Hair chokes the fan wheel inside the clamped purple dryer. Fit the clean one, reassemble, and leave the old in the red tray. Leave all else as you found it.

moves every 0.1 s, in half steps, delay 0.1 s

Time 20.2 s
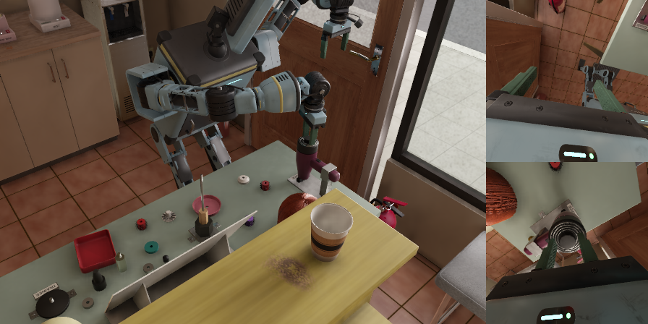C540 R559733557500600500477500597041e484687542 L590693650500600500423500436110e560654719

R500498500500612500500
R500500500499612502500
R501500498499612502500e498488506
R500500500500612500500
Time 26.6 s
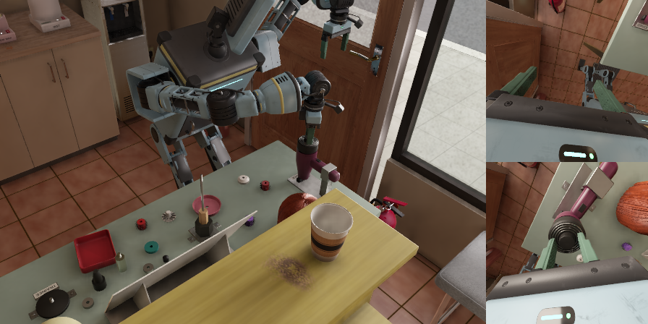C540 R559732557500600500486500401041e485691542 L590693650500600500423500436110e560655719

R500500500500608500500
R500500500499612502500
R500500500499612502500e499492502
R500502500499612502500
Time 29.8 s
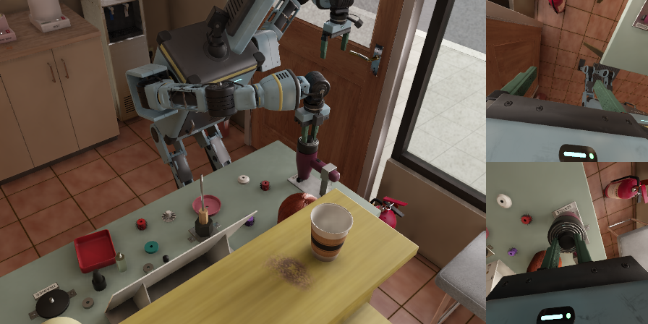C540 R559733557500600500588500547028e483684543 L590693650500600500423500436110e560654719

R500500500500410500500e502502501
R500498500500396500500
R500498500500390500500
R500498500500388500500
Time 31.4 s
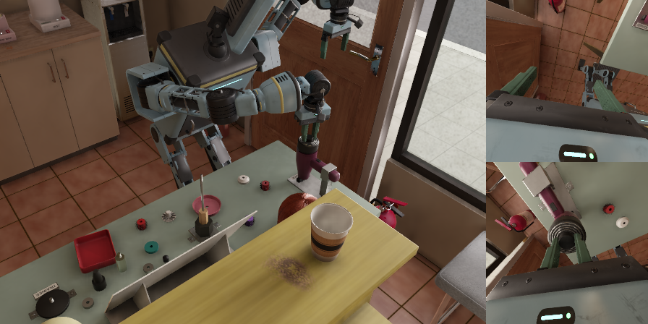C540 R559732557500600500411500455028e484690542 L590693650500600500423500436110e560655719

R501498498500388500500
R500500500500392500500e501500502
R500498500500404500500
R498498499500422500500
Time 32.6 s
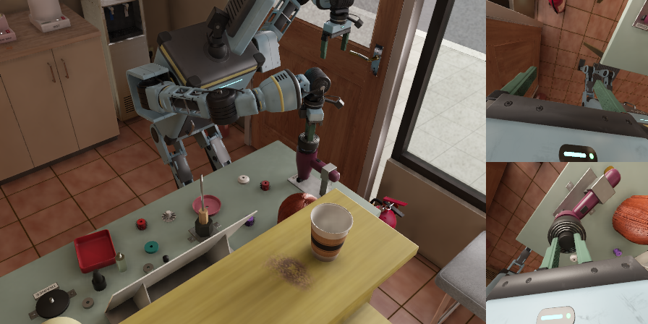C540 R559729557500600500509500400028e485690543 L590693650500600500423500436110e560655719

R482464532
R467468561e488476492
R454480580e485482487
R450496589499500502500e490492491
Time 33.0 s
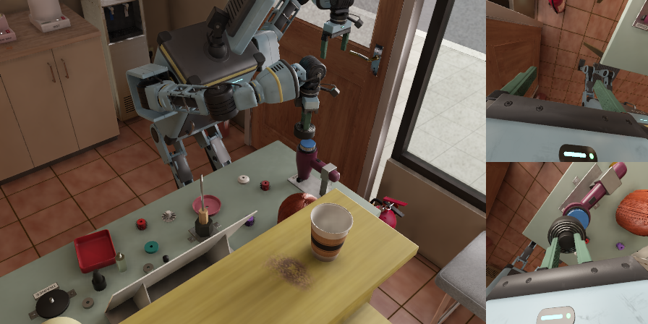C540 R554722566501600500509500400028e483686542 L590693650500600500423500436110e560655719

R449520591e496508493
R453538584e500516494
R461564565e504530493
R473586546e505542491
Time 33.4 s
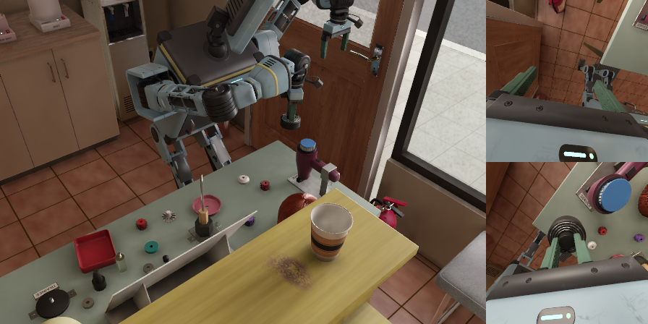C540 R543727584501600499509499400028e482686541 L590693650500600500423500436110e560654719

R486602525e505552489
R495606509e503554490
R498604501
R500598500
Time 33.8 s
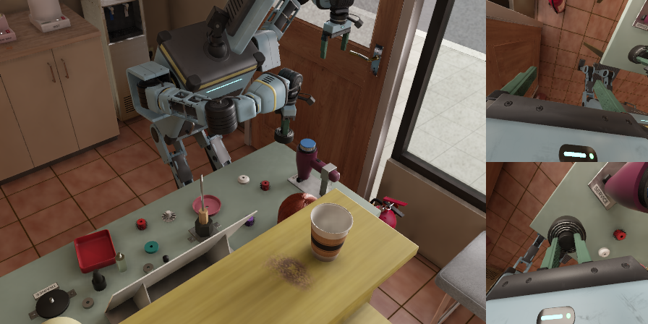C540 R540749589500600500509500400028e483696539 L590693650500600500423500436110e560654719

R500590500
R500576500
R500562500
R500548500e503520503
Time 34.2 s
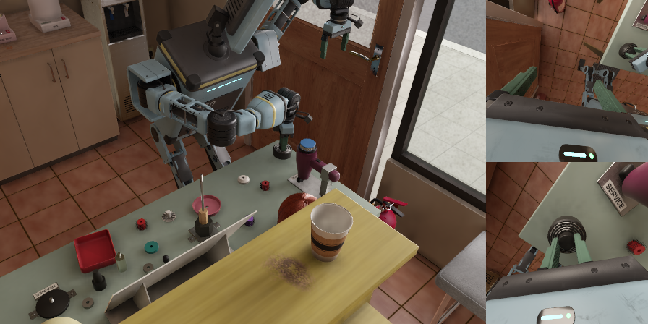C540 R540767589500600500509500400028e483708538 L590693650500600500423500436110e560654719

R501536498
R501524498
R501516498
hold
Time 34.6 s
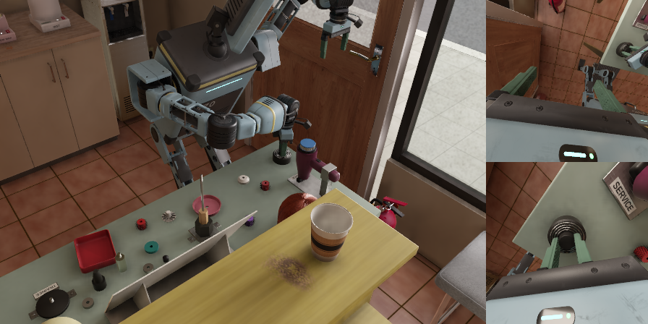C540 R540772589500600500509500400028e483711538 L590693650500600500423500436110e560654719

hold
R501508498
R501502498500500500513
R501500498
hold
R500498500
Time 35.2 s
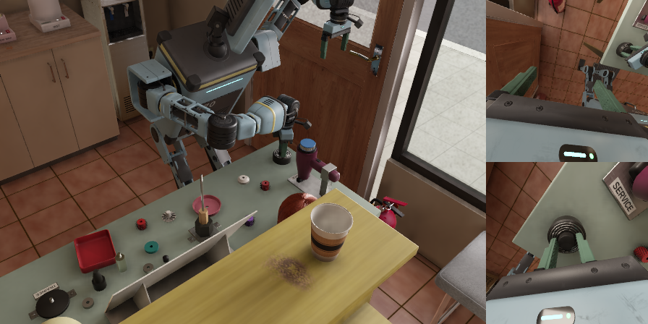C540 R540773589500600500509500400041e483711538 L590693650500600500423500436110e560654719

R500494500
R500476500
R500452500500500500532
R499424502
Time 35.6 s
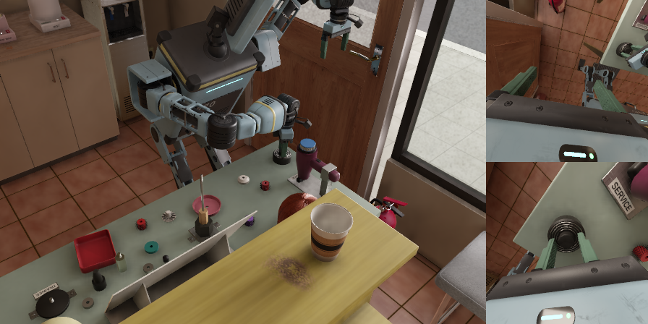C540 R540770589500600500509500400041e483710538 L590693650500600500423500436110e560654719

R499406502e501448502
R499396502e499440504
R501394498e498444506
R508398488e498444508
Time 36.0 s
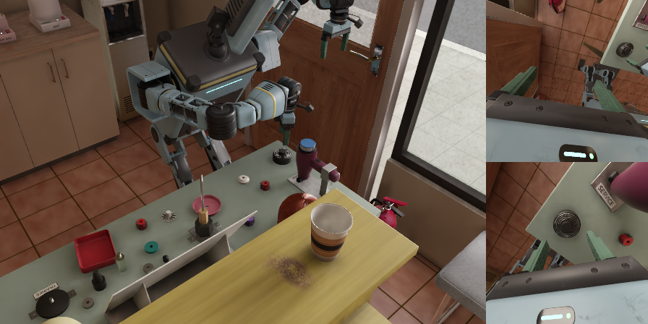C540 R540752589500600500509500400073e483700538 L590693650500600500423500436110e560654719

R516406474
R530424451
R541450429
R549472415
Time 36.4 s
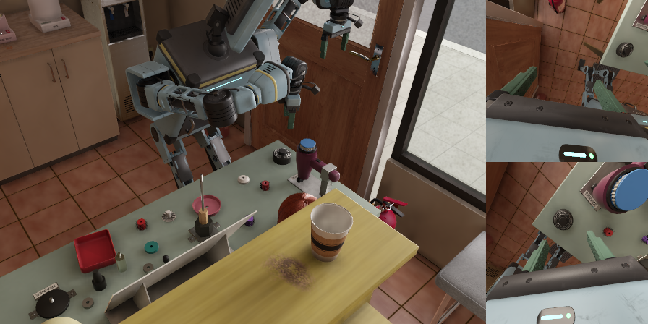C540 R544732583500600500509500400073e482689539 L590693650500600500423500436110e560654719

R550492411500500500500
R547510414e508506509
R542524425e511506512
R530538449
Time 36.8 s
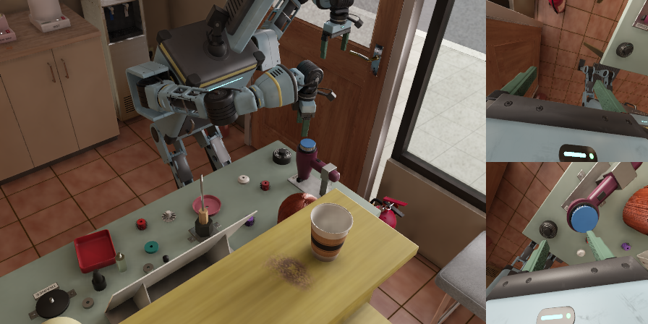C540 R554729565499600500509500400073e483689541 L590693650500600500423500436110e560654719

R517546472
R508544488
R503532497
hold
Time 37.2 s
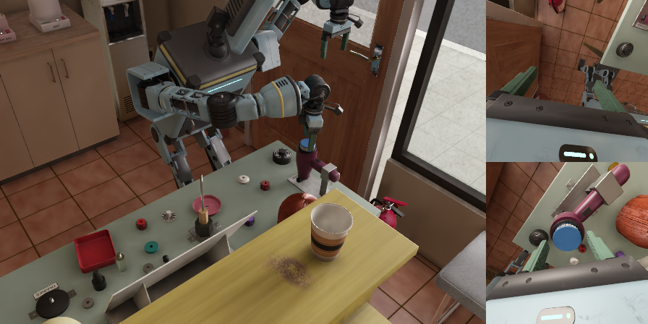C540 R559737557499600500509500400073e485693542 L590693650500600500423500436110e560654719

hold
R500500500
R500502500500500500479
hold
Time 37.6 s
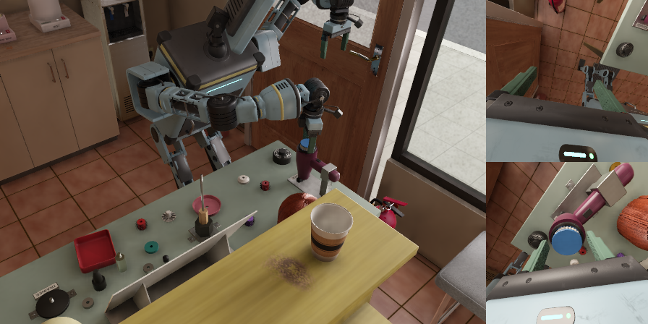C540 R559739557500600500509500400073e485695541 L590693650500600500423500436110e560654719

hold
hold
hold
hold
R500482500500500500497
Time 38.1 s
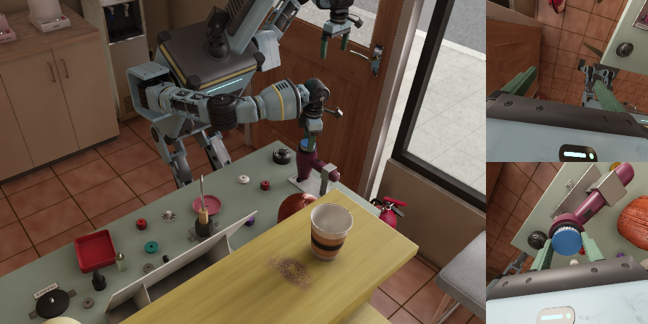C540 R559739557500600500509500400053e485695541 L590693650500600500423500436110e560654719

R495464503
R470456510
R442458518500498500500
R418474523500494500500e447482446
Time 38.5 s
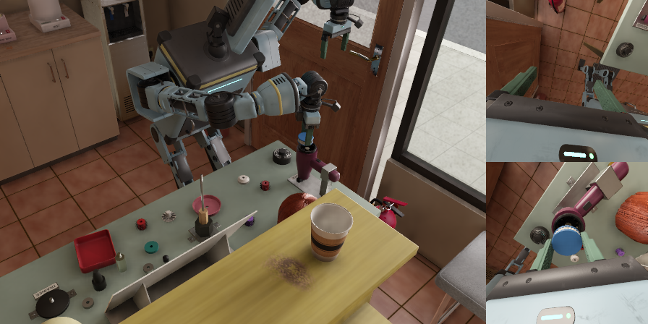C540 R555732559500600500509500400052e483692540 L590693650500600500423500436110e560654719

R405492530502490501500
R403514531502490501500
R407528530500490500500
R423556525499488502500
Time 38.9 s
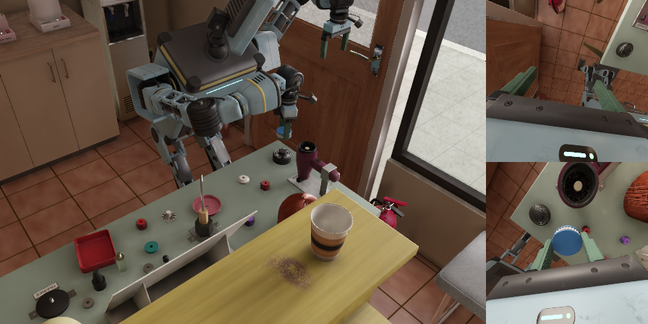C540 R535732565501600500516500401052e471691528 L590693650500600500423500436110e560655719

R442580518501488502500e471538472
R465598510501490502500
R484602505502490501500
R495602503502488501500
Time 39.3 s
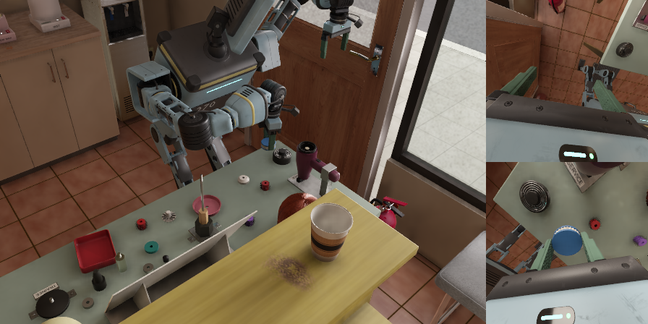C540 R524749568500600500524500403052e464699521 L590693650500600500423500436110e560655719

R498594499500488500500
R500584500498490499500
R500572500500490500500e499532502
R500558500500492500500
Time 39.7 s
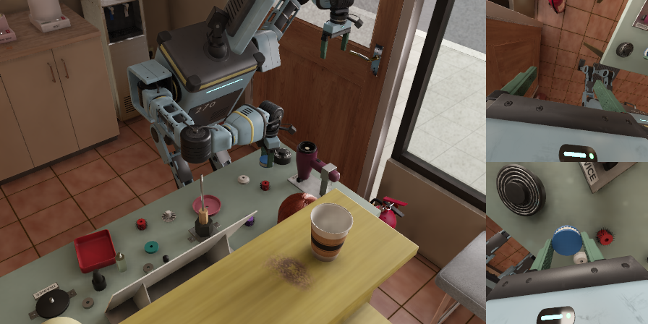C540 R524769568500600500532500405052e463711521 L590693650500600500423500436110e560655719

R500548500500496500500
R500536500
R500524500
R500510500
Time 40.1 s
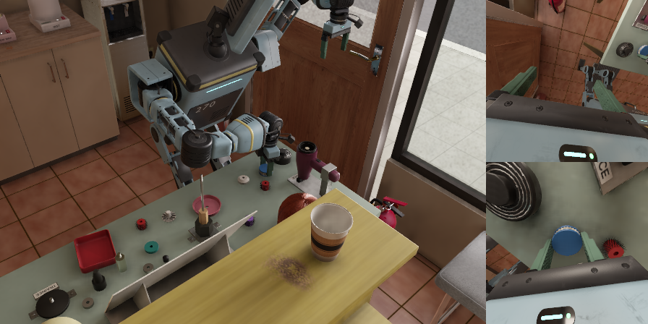C540 R524778568500600500535500406052e463716521 L590693650500600500423500436110e560654719

hold
R500506500
hold
R500506500500500500511
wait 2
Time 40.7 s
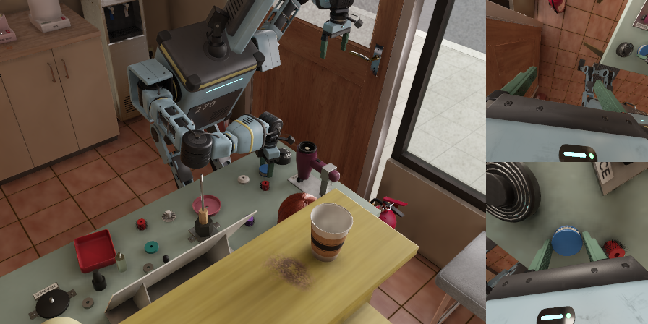C540 R524779568500600500535500406063e463717521 L590693650500600500423500436110e560654719

hold
R500494500
R500476500
R500452500
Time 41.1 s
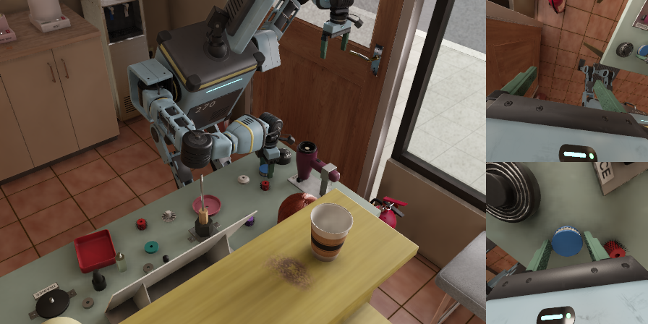C540 R524778568500600500535500406063e463717521 L590693650500600500423500436110e560654719

R500426500
R500408500500500500497
R499400502500504500500e499442498
R499398502500506500497e503440503
